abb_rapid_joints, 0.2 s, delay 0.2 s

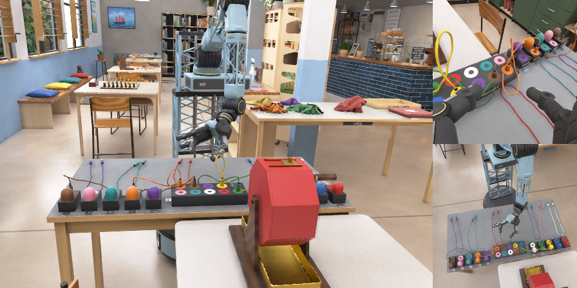R joints 1 53 -1 121 53 -49 76, 718 -191 152, 51 -63 -59, -72 -68 11, 75, tips 0 -50 176, 30 123 158, 0 48 178, -30 125 157. Torso joints 640. Base. Camera 1984 -549 614, -91 29 -31, 30 95 4
MoveAbsJ [1.2,52.6,-0.8,120.8,53.3,-49.2,76.3], vmax, fine, tool0;
g_MoveTo 74.7;
Set_thumb [0.0,-50.0,175.9];
Set_index [30.3,123.2,158.4];
Set_middle [0.0,48.1,178.2];
Set_ring [-30.3,125.0,156.8];
Set_torso [640.3];
Set_base [0.0,0.0,0.0];

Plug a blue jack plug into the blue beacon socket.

MoveAbsJ [6.6,47.8,2.8,126.0,42.4,-38.2,77.1], vmax, fine, tool0;
g_MoveTo 74.2;
Set_thumb [0.0,-49.9,176.0];
Set_index [30.3,125.2,157.0];
Set_middle [0.0,48.4,178.1];
Set_ring [-30.3,125.1,156.3];
